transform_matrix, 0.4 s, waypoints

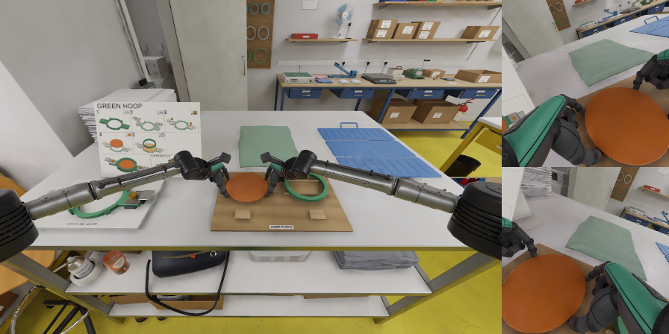R 576 -64 24, 0 34 -94, 100 0 0, 50, tips 15 2 124, 15 91 125, 6 43 75, -10 40 66, -21 39 60. L 574 92 24, 0 -34 -94, -100 -1 0, 50, tips 15 -2 125, 15 -91 125, 7 -43 75, -10 -40 66, -21 -39 60. Base. Head 0 38. Camera 89 0 496, 78 0 -62, 0 -100 0
right matrix: 0.003 1.000 -0.002 0.576 0.939 -0.002 0.345 -0.064 0.345 -0.003 -0.939 0.024; gripper: 0.050; thumb: 0.015 0.002 0.124; index: 0.015 0.091 0.125; middle: 0.006 0.043 0.075; ring: -0.010 0.040 0.066; little: -0.021 0.039 0.060
left matrix: 0.007 -1.000 0.000 0.574 -0.939 -0.006 -0.345 0.092 0.345 0.003 -0.939 0.024; gripper: 0.050; thumb: 0.015 -0.002 0.125; index: 0.015 -0.091 0.125; middle: 0.007 -0.043 0.075; ring: -0.010 -0.040 0.066; little: -0.021 -0.039 0.060
base: 0.000 0.000 0.000
head: -0.001 0.664

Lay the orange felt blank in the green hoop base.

right matrix: 0.003 1.000 -0.002 0.575 0.939 -0.002 0.345 -0.057 0.345 -0.003 -0.939 0.024; thumb: 0.015 0.003 0.124; middle: 0.006 0.043 0.074; ring: -0.010 0.041 0.066; little: -0.021 0.039 0.059
left matrix: 0.006 -1.000 0.000 0.575 -0.939 -0.006 -0.345 0.084 0.345 0.002 -0.939 0.024; thumb: 0.015 -0.001 0.124; middle: 0.006 -0.044 0.075
